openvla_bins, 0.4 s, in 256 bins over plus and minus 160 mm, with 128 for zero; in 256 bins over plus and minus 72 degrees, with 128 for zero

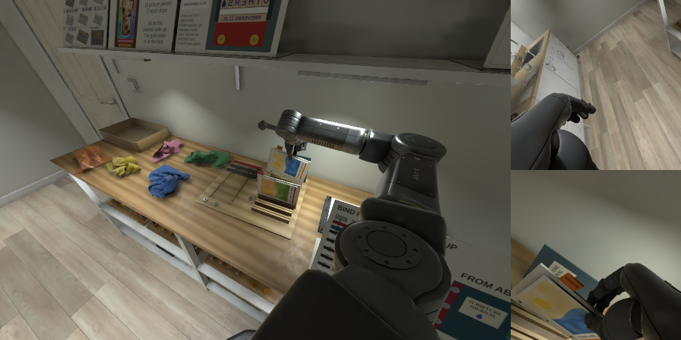R 152 -58 719, 7 75 66, 46 -61 64, 0, tips 15 39 124, 24 55 125, 6 55 125, -10 41 57, -22 41 52. L -474 302 64, 0 78 62, 96 18 -22, 96, tips 15 12 123, 21 -106 124, 4 -106 125, -13 -107 122, -28 -104 102. Base. Head -43 39. Camera 620, 0 -78 -62

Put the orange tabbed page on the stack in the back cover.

135 124 85 145 125 144 0 128 128 128 128 128 128 128 128 128 128 129 127 128 128 128 128 128 128 128 128 128 255 128 128 128 128 128 128 128 128 128 128 128 128 128 128 128 128 128 128 128 128
